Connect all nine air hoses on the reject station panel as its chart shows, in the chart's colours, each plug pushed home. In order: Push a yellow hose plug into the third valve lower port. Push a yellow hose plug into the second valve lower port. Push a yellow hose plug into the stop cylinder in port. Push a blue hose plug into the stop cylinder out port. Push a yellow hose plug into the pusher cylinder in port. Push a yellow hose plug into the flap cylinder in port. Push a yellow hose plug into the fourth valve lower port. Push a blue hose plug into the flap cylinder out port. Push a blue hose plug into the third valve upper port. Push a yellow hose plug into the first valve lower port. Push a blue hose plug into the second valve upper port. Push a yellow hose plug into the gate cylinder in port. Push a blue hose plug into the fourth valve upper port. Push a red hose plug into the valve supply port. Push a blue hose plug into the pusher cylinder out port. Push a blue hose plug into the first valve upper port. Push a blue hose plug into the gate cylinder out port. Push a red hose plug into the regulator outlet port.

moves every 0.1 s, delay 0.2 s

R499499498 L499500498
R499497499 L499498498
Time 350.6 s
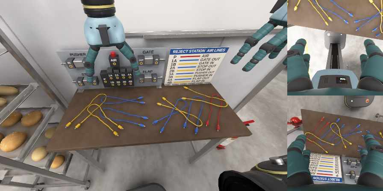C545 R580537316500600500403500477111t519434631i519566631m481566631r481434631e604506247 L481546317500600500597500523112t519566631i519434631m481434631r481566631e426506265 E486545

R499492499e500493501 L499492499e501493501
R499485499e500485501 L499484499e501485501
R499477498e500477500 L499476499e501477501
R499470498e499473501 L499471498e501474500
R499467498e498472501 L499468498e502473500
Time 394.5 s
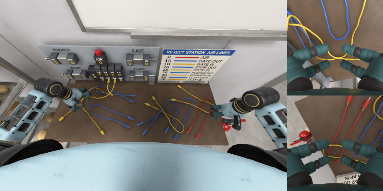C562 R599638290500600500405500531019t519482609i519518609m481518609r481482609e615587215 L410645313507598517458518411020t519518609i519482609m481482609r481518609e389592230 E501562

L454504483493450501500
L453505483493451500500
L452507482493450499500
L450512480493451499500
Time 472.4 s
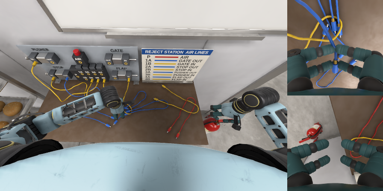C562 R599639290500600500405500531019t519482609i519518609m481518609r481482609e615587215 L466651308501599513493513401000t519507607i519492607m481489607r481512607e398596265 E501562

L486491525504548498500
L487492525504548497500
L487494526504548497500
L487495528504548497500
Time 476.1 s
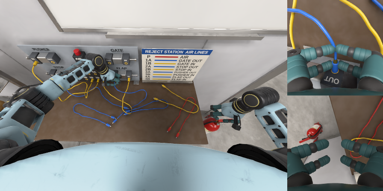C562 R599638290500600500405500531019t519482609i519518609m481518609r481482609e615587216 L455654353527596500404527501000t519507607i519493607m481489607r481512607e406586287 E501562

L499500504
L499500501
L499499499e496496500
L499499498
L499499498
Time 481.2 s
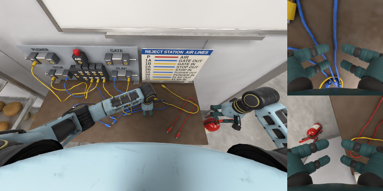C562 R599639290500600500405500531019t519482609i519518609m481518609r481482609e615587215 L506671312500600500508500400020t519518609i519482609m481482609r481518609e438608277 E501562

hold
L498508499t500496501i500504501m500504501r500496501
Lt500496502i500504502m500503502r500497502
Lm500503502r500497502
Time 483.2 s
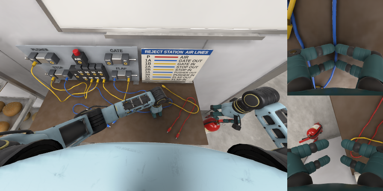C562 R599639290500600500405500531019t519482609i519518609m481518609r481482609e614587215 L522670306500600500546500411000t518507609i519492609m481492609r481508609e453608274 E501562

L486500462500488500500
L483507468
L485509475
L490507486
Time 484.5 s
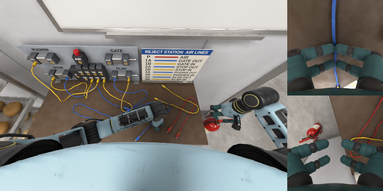C562 R599639290500600500405500531019t519482609i519518609m481518609r481482609e615587215 L518671291501600500562500421000t518507609i519491609m481491609r481509609e445614265 E501562

Lt500509501i500492501
Lm500495500
Lt500502500
hold
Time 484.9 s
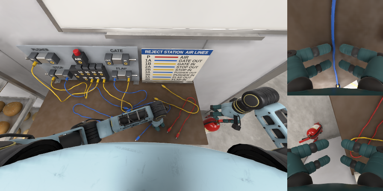C562 R599639290500600500405500531019t519482609i519518609m481518609r481482609e615587215 L518671291501600500562500421019t518518609i519483609m481483609r481517609e445614265 E501562

L499498499
L499490499500499500500
L499481499
L499470499500499501500
L499464499
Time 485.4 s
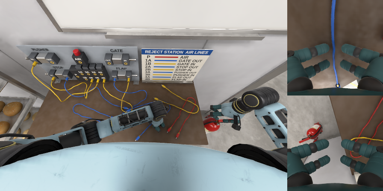C562 R599639290500600500405500531019t519482609i519518609m481518609r481482609e615587215 L518669291501600500562500422020t518518609i519482609m481482609r481518609e445614265 E501562

L499464500
L499471500e502497508
L499483500
L499492499
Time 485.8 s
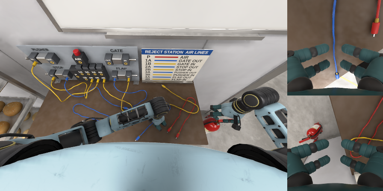C562 R599639290500600500405500531019t519482609i519518609m481518609r481482609e615587215 L518657291500600500563500422020t518518609i519482609m481482609r481518609e446614267 E501562

hold
hold
hold
L497499507
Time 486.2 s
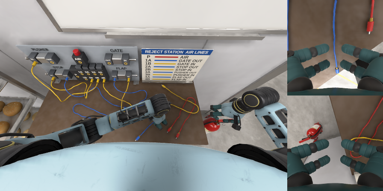C562 R599638290500600500405500531019t519482609i519518609m481518609r481482609e615587215 L518654291500600500563500422020t518518609i519482609m481482609r481518609e446613268 E501562

L494498517500501500500
L491496530500506500500
L488496540500513500500
L486499550500521499500
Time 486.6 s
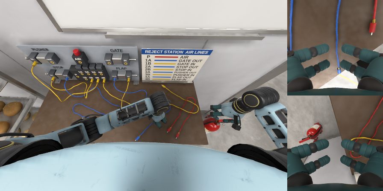C562 R599638290500600500405500531019t519482609i519518609m481518609r481482609e615587215 L516654296500600500561500421020t518518609i519482609m481482609r481518609e446612270 E501562

L484503556500526499500
L485512552501525499500
L487518544501521499500
L490521531501513500500
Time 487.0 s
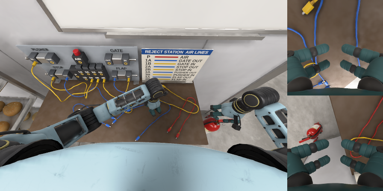C562 R599638290500600500405500531019t519482609i519518609m481518609r481482609e615587215 L512655314500600499538499407020t518518609i519482609m481482609r481518609e444606279 E501562

L493518520
L496512509501502500500
L498506503
hold
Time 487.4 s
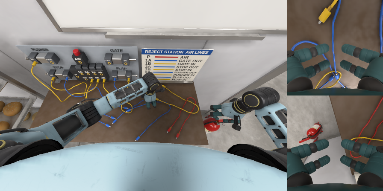C562 R599639290500600500405500531019t519482609i519518609m481518609r481482609e615587214 L509662323500600499527500404020t518518609i519482609m481482609r481518609e445604282 E501562

hold
hold
L499508499
L498517500
L498526500501500499500
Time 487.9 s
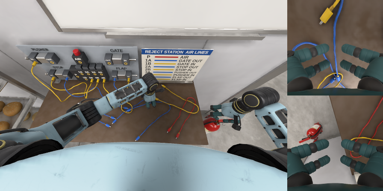C562 R599638290500600500405500531019t519482609i519518609m481518609r481482609e615587215 L509662323500600500527500404020t518518609i519482609m481482609r481518609e445604282 E501562

L499529500e504501498
L499527500
L499522500
L499514500
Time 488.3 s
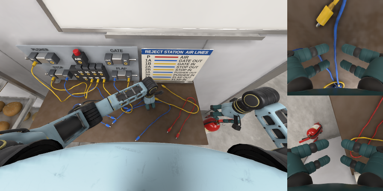C562 R599639290500600500405500531019t519482609i519518609m481518609r481482609e615587215 L509673323500600500527500404019t518518609i519482609m481482609r481518609e446605281 E501562

Lt500496501i500504501m500504501r500496501
Li500504501
hold
Lt500497502i500503502m500503502r500497502
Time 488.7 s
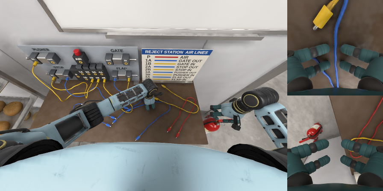C562 R599639290500600500405500531019t519482609i519518609m481518609r481482609e615587216 L510674325501600501527501404013t518514607i519486608m481486607r481514607e447605282 E501562

Lt500497502i500503502m500503502r500497502
Lt500497502i500503502m500503502r500497502
Lt500497502i500503502m500503502r500497502
L497507499t500497502i500503502m500503502r500497502
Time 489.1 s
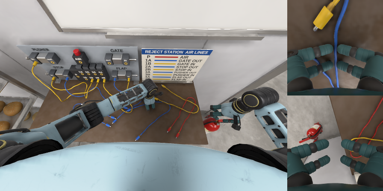C562 R599639290500600500405500531019t519482609i519518609m481518609r481482609e615587216 L510674324501600501527501404002t518509607i519491607m481491607r481509607e447605282 E501562

Lt500497502i500503502m500503502
Lt500497502i500503502m500503502r500497502
Lt500497502i500504502m500503502r500497502
Lt501501501i500500501m500499501r500501501
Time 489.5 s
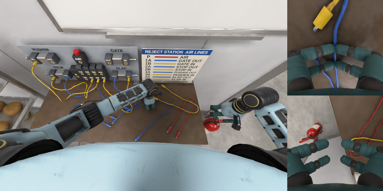C562 R599639290500600500405500531019t519482609i519518609m481518609r481482609e615587216 L510674324501600501526501404000t518506608i519492608m481492608r481508608e447605282 E501562

Lt501500501i500502500m500501500r500499500
L498509499i500502499e499496506
Le496490513
Le494486518
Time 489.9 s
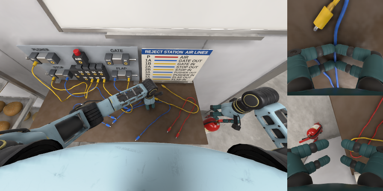C562 R599639290500600500405500531019t519482609i519518609m481518609r481482609e615587216 L510674324501600501527501404000t518506608i519492608m481492608r481508607e447605282 E501562

L500507499e498486516
L508505498e507490511
L519503498499499500500
L532500497499496500500
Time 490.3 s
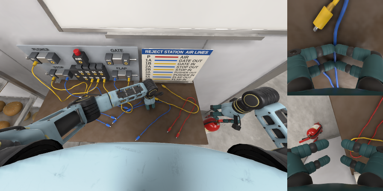C562 R599638290500600500405500531019t519482609i519518609m481518609r481482609e615587216 L510674324500600501527501404000t518506608i519492608m481492607r481507607e446600288 E501562

L540496496499492500500
L544493495500489500500
L543489492500488500500
L538485486501488500500t500499499m500502499
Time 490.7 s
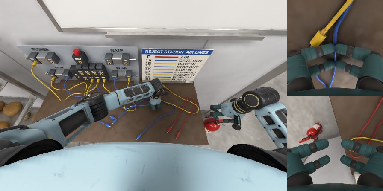C562 R599638290500600500405500531019t519482609i519518609m481518609r481482609e615587215 L522673323500600500534500406000t518507609i519492609m481492609r481508609e457598286 E501562

L526485479501490499500
L507490471501493499500
L490498469
L481506473e474514496
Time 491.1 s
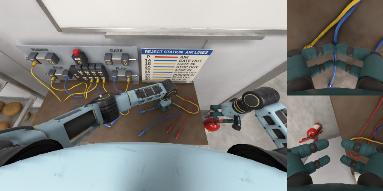C562 R599638290500600500405500531019t519482609i519518609m481518609r481482609e614587215 L532668317500600501545501411000t518507609i519492609m481492609r481508609e464597284 E501562

L482509481
L488506490
hold
hold
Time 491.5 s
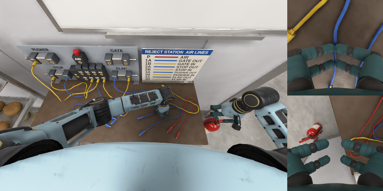C562 R599638290500600500405500531019t519482609i519518609m481518609r481482609e615587215 L527670309501600501546501411000t518507609i519492609m481492609r481508609e456601283 E501562

L499500499
hold
hold
hold
L499500499
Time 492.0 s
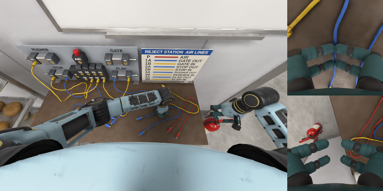C562 R599639290500600500405500531019t519482609i519518609m481518609r481482609e615587215 L527670309501600501546500411000t518507609i519492609m481492609r481508609e456602283 E501562

Lt500501500i500500499m500500499r500500499
Lt500506500i500495500m500495500r500505500
Lt500510500i500491500m500491500r500509500
Lt500510500i500490500m500491500r500509500
Li500493500
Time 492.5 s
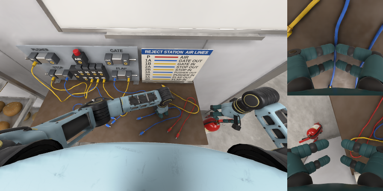C562 R599639290500600500405500531019t519482609i519518609m481518609r481482609e615587215 L527671309501600501546500411010t518514609i519487609m481487609r481513609e456602283 E501562

hold
hold
L499499499
L499493499
L499484499499500501500
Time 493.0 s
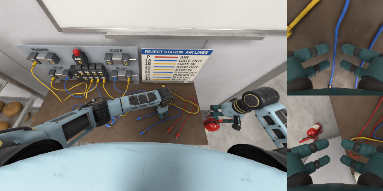C562 R599639290500600500405500531019t519482609i519518609m481518609r481482609e615587215 L527671309501600501546500411020t518518609i519482609m481482609r481518609e456602283 E501562

L499472500
L499464500
L499464500
L499469499
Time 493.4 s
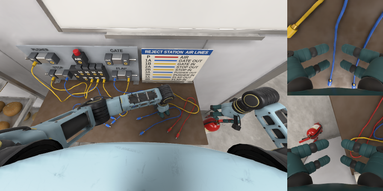C562 R599639290500600500405500531019t519482609i519518609m481518609r481482609e615587215 L527663309500600500546500411020t518518609i519482609m481482609r481518609e454600285 E501562

L499479498
hold
hold
hold
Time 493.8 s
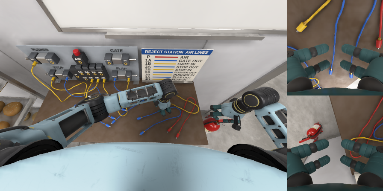C562 R599639290500600500405500531019t519482609i519518609m481518609r481482609e615587215 L527654309500600500546500411020t518518609i519482609m481482609r481518609e454599286 E501562

hold
L490499498500502500500
L480497496500506500500e479500504
L468497494500519500500
L462496493500532500500
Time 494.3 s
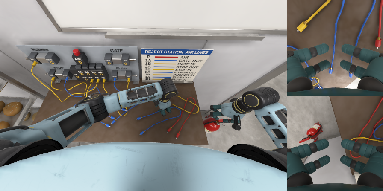C562 R599639290500600500405500531019t519482609i519518609m481518609r481482609e614587215 L525654309500600500545500411020t518518609i519482609m481482609r481518609e451599287 E501562

L461496493500543500500
L463496493499548500500
L467496494499550500500
L469497494499551501500
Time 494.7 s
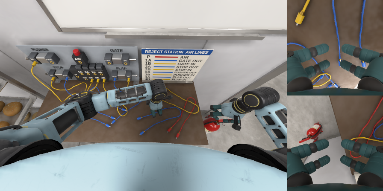C562 R599638290500600500405500531019t519482609i519518609m481518609r481482609e615587215 L514653307500600501509501400020t518518609i519482609m481482609r481518609e437597289 E501562

L470497494500551501500e471482508
L471497494500551501500
L472497495499551500500
L473497495499551500500
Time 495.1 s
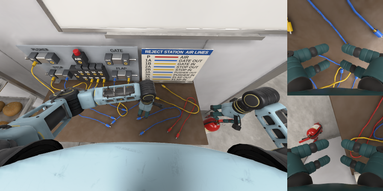C562 R599639290500600500405500531019t519482609i519518609m481518609r481482609e615587215 L503652305500600501451501413020t518518609i519482609m481482609r481518609e426592291 E501562

L473497495499551500500
L474497495500550501500
L474498495500550501500
L475498495500550501500
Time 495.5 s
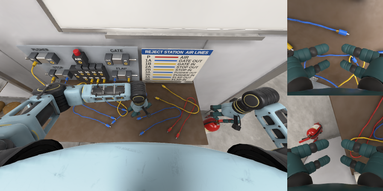C562 R599639290500600500405500531019t519482609i519518609m481518609r481482609e615587215 L493651304501600501407501464020t518518609i519482609m481482609r481518609e417587292 E501562

L475498495499550500500
L475497495499550500500e479479500
L474497495499550500500
L474498495500550501500
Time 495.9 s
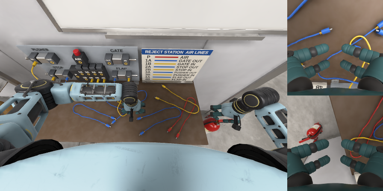C562 R599639290500600500405500531019t519482609i519518609m481518609r481482609e615587215 L485650302501600500403501523020t518518609i519482609m481482609r481518609e410581291 E501562

L473500495500550501500
L473501495500550501500
L472503494500550500500
L471505494500550500500
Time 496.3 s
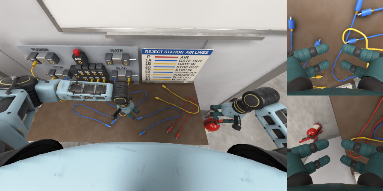C562 R599639290500600500405500531019t519482609i519518609m481518609r481482609e615587215 L477650301500600500428500569020t518518609i519482609m481482609r481518609e403574290 E501562

L470508494500551500500
L469512495500550501500
L469518494500549501500
L470522494500546501500e488492490
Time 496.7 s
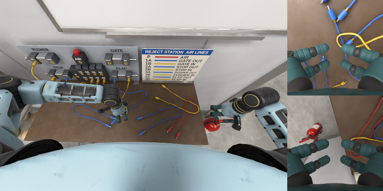C562 R599638290500600500405500531019t519482609i519518609m481518609r481482609e615587215 L466652299501600500488500599020t518518609i519482609m481482609r481518609e395570285 E501562

L474523495500535500500
L480521496500521500500
L487514497500509500500
hold
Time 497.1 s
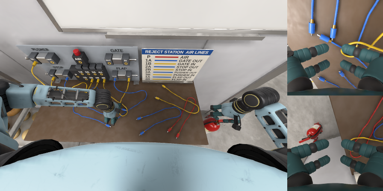C562 R599638290500600500405500531019t519482609i519518609m481518609r481482609e615587215 L457659298500600500530500595020t518518609i519482609m481482609r481518609e392568282 E501562

hold
hold
hold
L491504502500501500500
L483510505
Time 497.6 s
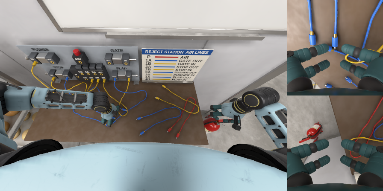C562 R599639290500600500405500531019t519482609i519518609m481518609r481482609e615587215 L455662298500600500534500594020t518518609i519482609m481482609r481518609e391568281 E501562

L477519507
L478526507500501500500
L484528505
L492526502
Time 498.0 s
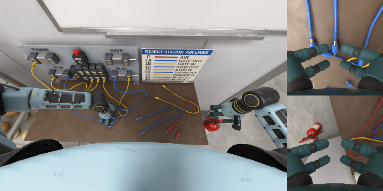C562 R599638290500600500405500531019t519482609i519518609m481518609r481482609e615587215 L450666299500600499535500594020t518518609i519482609m481482609r481518609e390569279 E501562

L498517500
L500508499
Lt500496501i500504501m500504501r500496501
hold
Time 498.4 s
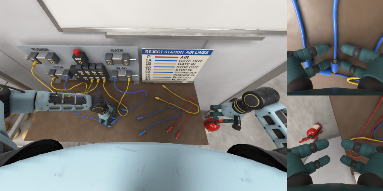C562 R599639290500600500405500531019t519482609i519518609m481518609r481482609e615587215 L447673301500600500536500593019t518518608i519482608m481482608r481517608e391571280 E501562

Lt500496501i500504501m500504501r500496501
Lt500496501i500504501m500504501r500496501
Lt500496501i500504501m500499501r500501501
Lt500496501i500504501
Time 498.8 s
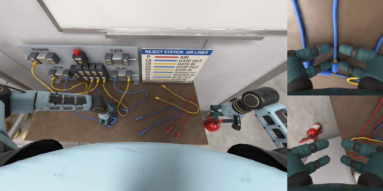C562 R599639290500600500405500531019t519482609i519518609m481518609r481482609e615587215 L447673301500600500536500593009t518512608i519487608m481486608r481513608e391571280 E501562

Lt500496501i500504501
Lt500496501i500504501
Lt500496501i500504501
Lt500501501i500499501
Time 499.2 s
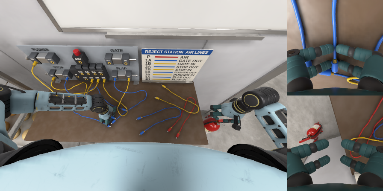C562 R599639290500600500405500531019t519482609i519518609m481518609r481482609e615587215 L447673301500600500536500593000t518507608i519491608m481486608r481514608e391571280 E501562

L498504498500500500500t500496497i500507495m500507496r500493496
Lt500492493i500513489m500514490r500486490
Lt500489490i500518484m500518485r500482485
Lt500489492i500516486m500517487r500483487
hold
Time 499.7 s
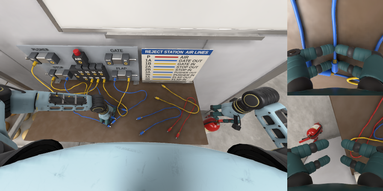C562 R599639290500600500405500531019t519482609i519518609m481518609r481482609e615587215 L447674301500600500536500593000t518507607i519493607m481488606r481511606e391571280 E501562

Lm500516488r500484488
hold
hold
L499493498
L498481499500498500500i500515488
